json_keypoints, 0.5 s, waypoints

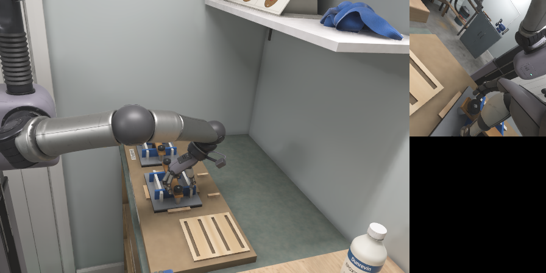R 458 -160 95, 0 0 -100, -100 0 0, 55, tips 4 -3 103, 20 65 105, 6 64 106, -8 34 56. Base. Camera 234 -926 679, 32 84 -45, 95 -31 9
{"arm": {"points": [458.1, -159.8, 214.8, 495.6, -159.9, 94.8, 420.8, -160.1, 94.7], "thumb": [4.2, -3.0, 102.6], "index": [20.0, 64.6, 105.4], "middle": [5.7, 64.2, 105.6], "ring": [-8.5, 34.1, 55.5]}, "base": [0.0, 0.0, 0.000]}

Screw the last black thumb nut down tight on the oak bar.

{"arm": {"points": [457.2, -160.6, 215.1, 486.3, -160.6, 95.2, 428.4, -160.9, 95.1], "thumb": [12.6, 13.5, 104.8], "index": [20.0, 64.0, 105.3], "middle": [5.7, 64.1, 105.2], "ring": [-8.5, 34.1, 54.9]}, "base": [-0.3, -0.2, -0.001]}
